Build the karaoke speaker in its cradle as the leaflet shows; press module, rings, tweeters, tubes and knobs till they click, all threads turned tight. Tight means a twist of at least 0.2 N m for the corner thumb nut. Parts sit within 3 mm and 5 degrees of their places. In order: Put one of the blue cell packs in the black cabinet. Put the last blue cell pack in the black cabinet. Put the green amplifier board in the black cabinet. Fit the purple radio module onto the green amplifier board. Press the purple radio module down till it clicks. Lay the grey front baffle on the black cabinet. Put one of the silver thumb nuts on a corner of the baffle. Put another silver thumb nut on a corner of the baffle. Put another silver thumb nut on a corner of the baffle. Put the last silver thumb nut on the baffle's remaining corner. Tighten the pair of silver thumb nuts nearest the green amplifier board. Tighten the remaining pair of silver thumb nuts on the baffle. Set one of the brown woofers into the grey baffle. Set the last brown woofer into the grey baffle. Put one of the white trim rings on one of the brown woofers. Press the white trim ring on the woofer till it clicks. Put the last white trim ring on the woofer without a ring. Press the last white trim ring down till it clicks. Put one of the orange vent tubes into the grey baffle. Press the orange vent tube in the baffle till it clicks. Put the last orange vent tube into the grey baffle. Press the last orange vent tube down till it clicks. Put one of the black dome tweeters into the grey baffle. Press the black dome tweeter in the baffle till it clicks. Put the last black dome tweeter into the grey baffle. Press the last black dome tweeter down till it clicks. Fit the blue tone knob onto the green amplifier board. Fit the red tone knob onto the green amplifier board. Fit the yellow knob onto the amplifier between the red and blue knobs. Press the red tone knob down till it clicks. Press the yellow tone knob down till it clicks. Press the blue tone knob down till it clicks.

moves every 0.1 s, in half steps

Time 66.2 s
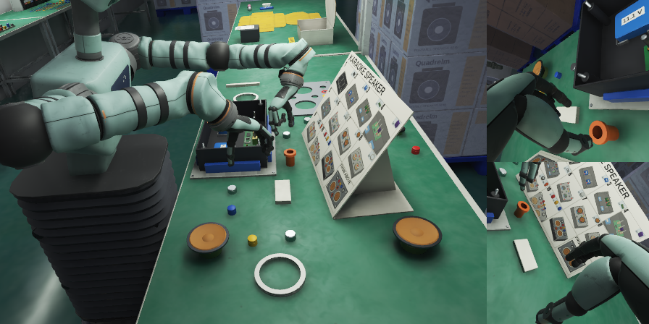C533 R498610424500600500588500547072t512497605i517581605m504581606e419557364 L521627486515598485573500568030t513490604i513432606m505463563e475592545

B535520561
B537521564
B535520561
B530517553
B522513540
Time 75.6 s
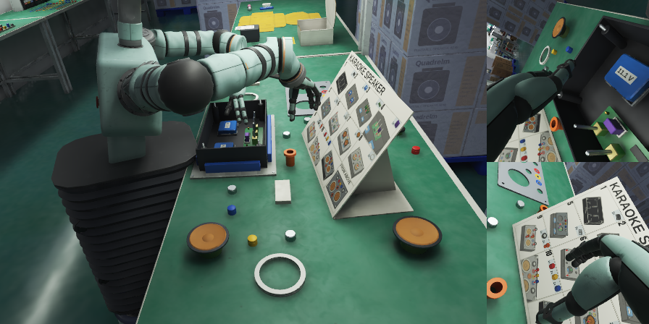C533 R530610470500600500574500568072t512497605i517581605m504581606e471557394 L491625505520598498504501600026t553418566i521383586m503377591e473595599

Lt497498499i498506506m500505504
Lt498512508i493531519m500536516
Lt490524511i492558522m500572501
Lt480534506i496561512m502575470
Lt473536496i500546501m502547461
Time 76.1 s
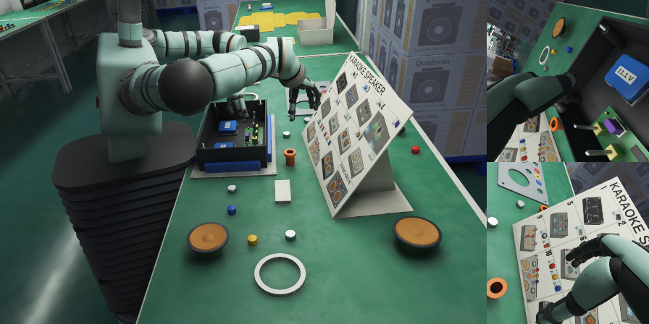C533 R530610470500600500574500568072t512497605i517581605m504581606e471557394 L491625505520598498504501600000t539436574i513435608m503448593e473595599

Lt481525494
Lt488514495i500508498
Lt495505498m500501494
Li500503499
L501496501502500510500t499502500
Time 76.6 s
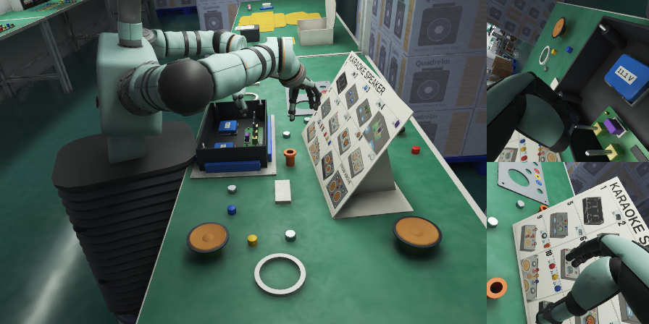C533 R530610470500600500574500568072t512497605i517581605m504581606e471557394 L491625505520598498504501600000t519461568i514458605m505463563e473595599

L503494503502502521500
L504494504501502525500t498501500
L503494503502502524500
L500496503500500514500
hold
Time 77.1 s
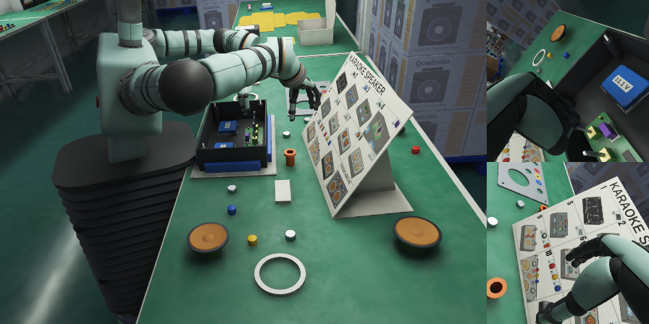C533 R531610470500600500574501568072t512497605i517581605m504581606e471557394 L492624505500600499505501600000t517463568i514459605m505463563e474593597

L497496503500500500500
hold
L497498500
L497502500
L497524500
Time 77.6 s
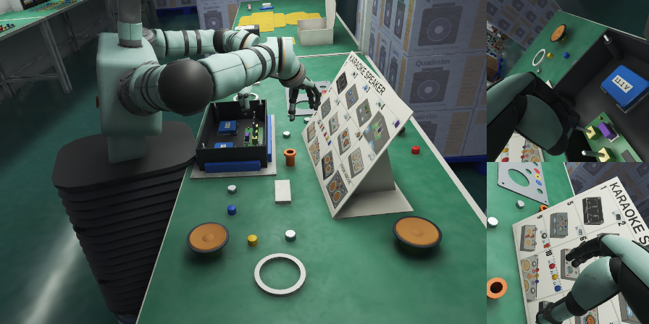C533 R530610470500600500574500568072t512497605i517581605m504581606e471557394 L492625505500600499505500600000t517463568i514459605m505463563e474593597

L496548502
L497562503
L496566502
L497550500503500500500
L497530500
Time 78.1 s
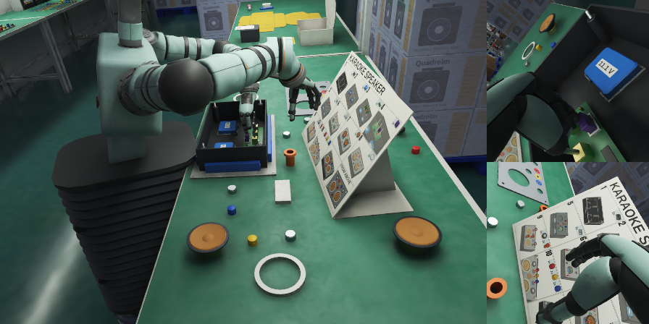C533 R531610470500600500574501568072t512497605i517581605m504581606e471557394 L491640505500600500505500600000t517463568i514460605m505463563e471604597

L499520501i500501500
L499528504
L500528506500500500500
L500522508
L502506510i499492503
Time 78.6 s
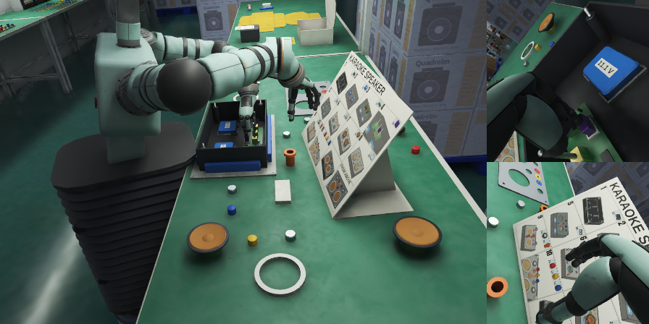C533 R530610470500600500574500568072t512497605i517581605m504581606e472557395 L491641504500600499505501600000t517463568i515465603m505463563e471605596

L500488508e501500501
L499474504e503490500
L497462500
L494470500i500501500
Li500502499
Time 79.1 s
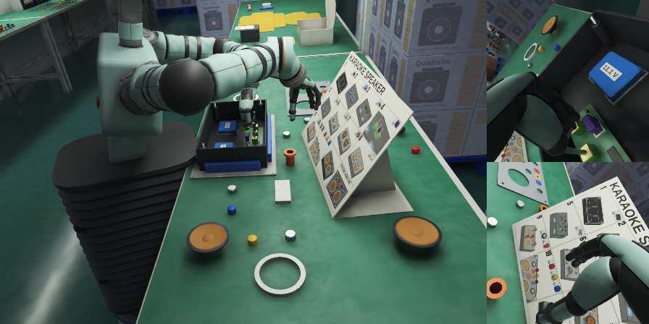C533 R531610470500600500574500568072t512497605i517581605m504581606e471557394 L491636505500600500505500600000t517463568i514458605m505463563e472601597

hold
hold
hold
hold
L497474500
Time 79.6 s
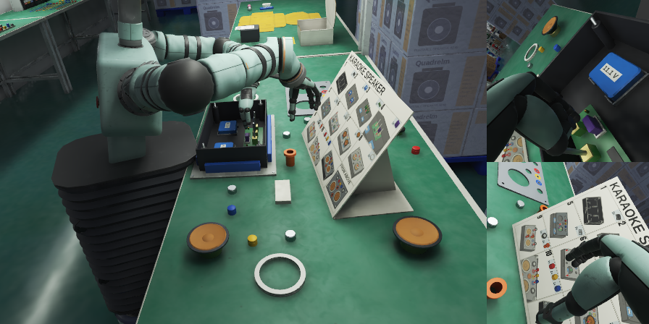C533 R531610470500600500574501568072t512497605i517581605m504581606e471557394 L491636505500600500505500600000t517463568i514460604m505463563e472601597

L497452500
L499446501
L497452503
L496472502
L497490500
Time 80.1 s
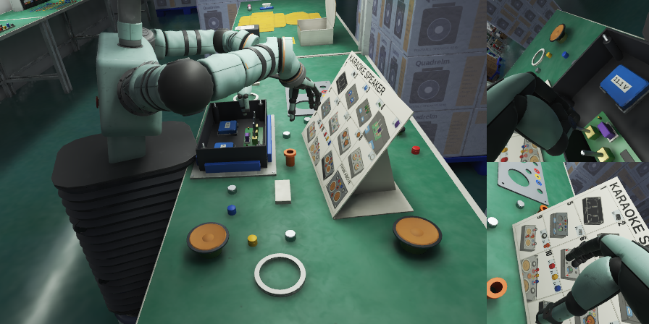C533 R530610470500600500574500568072t512497605i517581605m504581606e471557394 L491625505500600500505500600000t517463568i514460604m505463563e474593597

hold
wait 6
Lt500500501i500497501
Lt500502515i499485504m500499510
Lt498516531i500468503m499488529
Lt496536534i502461500m498469539
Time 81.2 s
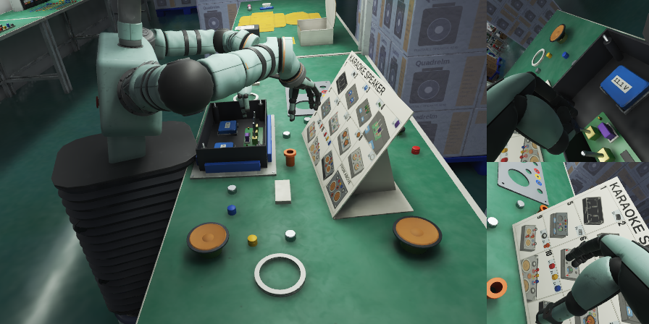C533 R530610470500600500574500568072t512497605i517581605m504581606e471557394 L491625505500600500505500600000t517465584i514444608m505462576e474593597

Lt496544520i504467496m499452530
Lt498532505m500463513
Lt499517497m500477501
Lt500507498m500489499
Lm500494500
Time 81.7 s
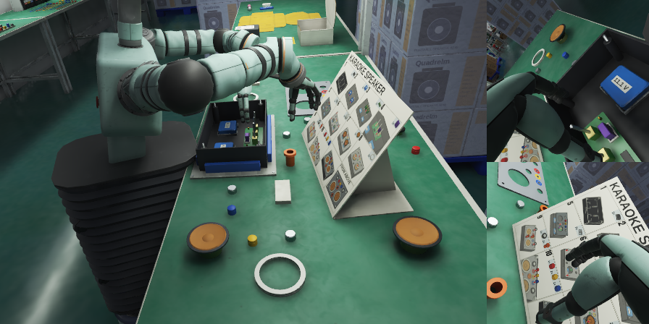C533 R530610470500600500574500568072t512497605i517581605m504581606e471557394 L491625505500600500505500600081t513509603i517415605m503413605e474593597

Lt500501500
hold
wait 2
Rt500499500i499502500m500493499
Rt500497500i498504500m500476491
Rt500494499i496506499m501460473
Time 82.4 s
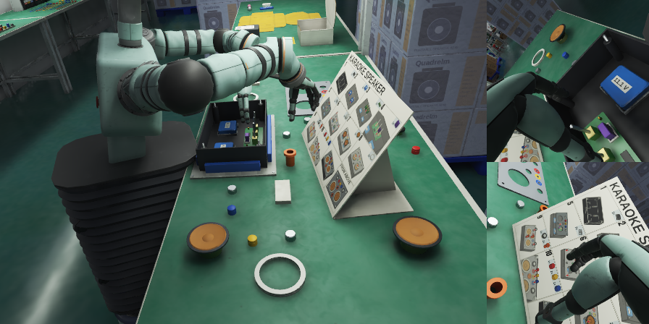C533 R530610470500600500574500568067t512494605i516585605m503563600e471557394 L491625505500600500505500600081t513511603i517415605m503410605e474593597

Rt501494499i497505499m502466463
Ri498503499
Rm501495486
Rt500499500m500498494
Rm500499495
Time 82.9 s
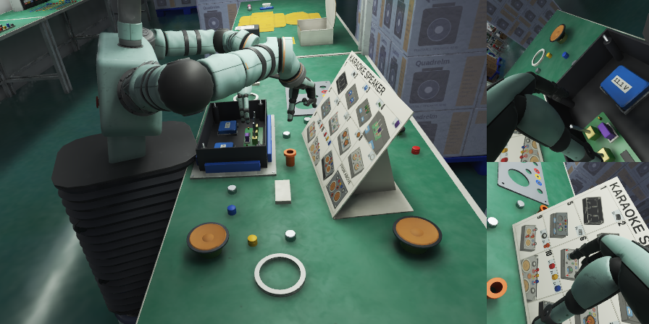C533 R530610470500600500574500568061t513489603i513589604m505537565e471557394 L491625505500600500505500600081t513510603i517415605m503410605e474593597

R499498507500498500500t500508501i500496501 L503498508500498500500t500497501i500502500m500504500
R502506527500494500500t500511498i500491500 L515498528500488500500t500496501i500503500m500505500
R506516552500488500500t500512494i500489495 L530498553500474500500t500496501i500502500m500505500
R511526576500482500500t499511488i499487488 L547500576500460500500t500495501i501499499m500505500
R516532594500478500500t500508497i499495499 L558502593501452499500t500496500i501497498m500504500
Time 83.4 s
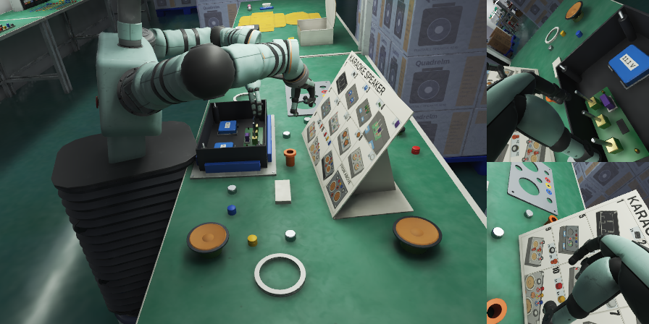C533 R533615483499600499566501575036t513506596i513572597m505536562e480554401 L500625519500600500482500598073t513505605i518421607m503417605e470593606

R516534603501476499500t500499499i500502499 L563504600501450499500i500496498
R515536604501474499500t500501497i500499496e578496586 L564508601503448500500t500498500i500494498
R516536603501474499500t500505498i501493497m500500499e573502592 L563514600503448500500t499500500i500492498
R518536604501474499500t500498499i500501499 L561520598503448500500i500497498
R516536606501474499500t500499499i500501499m500500501 L563528597500450500500
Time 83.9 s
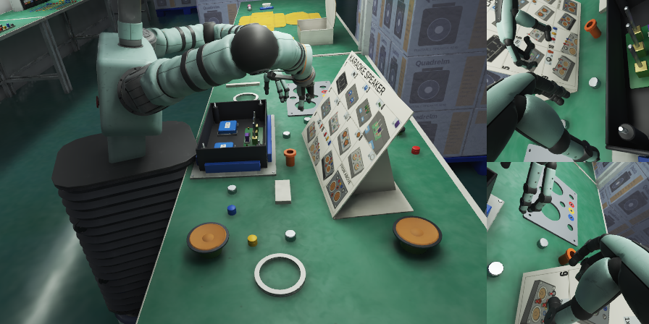C533 R538626512499600499545501589034t513507595i513572597m505536561e501554425 L518630546498600501437498578072t512503605i517417606m503419605e459591620

R516536606503474497500t500503500i500496498m500500499 L563534597500450500500i500502499
R518536604503474497500t500501497i500499496m500500501 L561532596503450500500i500498500
R518536604501474499500t500503500i500497500m500501500 L561530596503448500500i500501500
R518536604501474499500t500497499i500503499m500500501 L563526597501448499500
R518536601501474499500t500498499i500502499 L563524597501450499500
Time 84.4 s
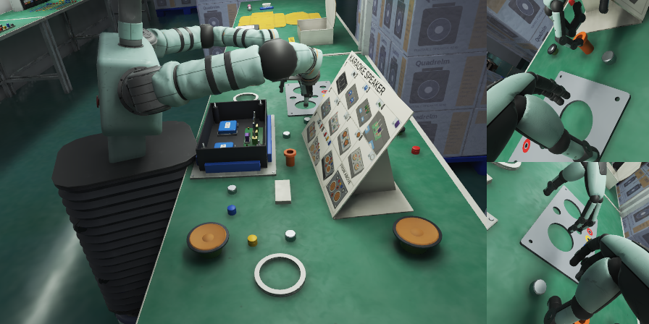C533 R543637541499600499522501598032t513508594i513570594m505537562e512568451 L536639574497600500408497539071t512503605i517419605m503419605e455594625

R518536598501476499500t500499498e509576602 L560522594503450500500
R516532589503478497500e499568600 L557518586503454500500
R511522568503484497500 L545512566501464499500
R507514545501490499500 L528506543501474499500
R502504518501494499500 L513500518
